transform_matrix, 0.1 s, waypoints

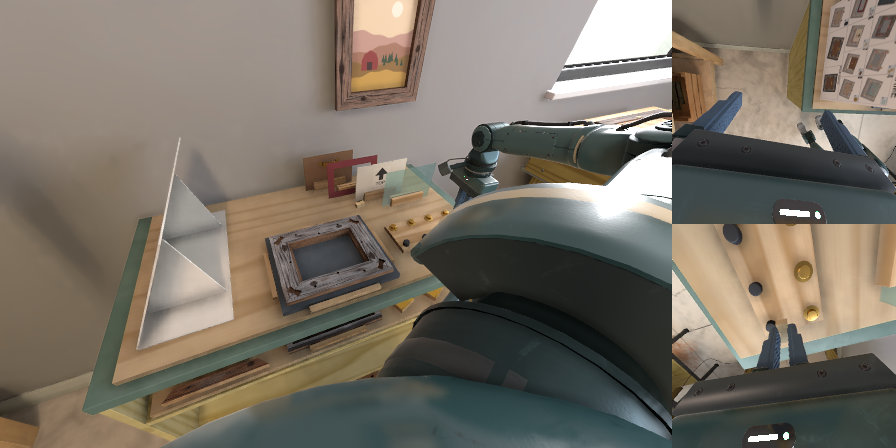R 233 -695 77, 0 0 -100, 88 -48 0, 12. L 596 253 417, 29 -19 -94, -56 -83 -1, 110. Base. Head -45 42. Camera 88 -59 523, 52 -53 -67, -71 -71 0
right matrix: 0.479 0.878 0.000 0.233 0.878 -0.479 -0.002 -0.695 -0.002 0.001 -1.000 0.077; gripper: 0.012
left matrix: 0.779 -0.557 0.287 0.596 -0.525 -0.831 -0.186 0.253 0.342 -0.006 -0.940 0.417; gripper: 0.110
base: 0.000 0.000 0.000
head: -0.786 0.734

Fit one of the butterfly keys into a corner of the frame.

right matrix: 0.278 0.961 -0.005 0.247 0.961 -0.278 0.005 -0.623 0.004 -0.006 -1.000 0.080; gripper: 0.000
left matrix: 0.784 -0.553 0.284 0.597 -0.522 -0.833 -0.182 0.253 0.337 -0.005 -0.941 0.416
head: -0.768 0.733
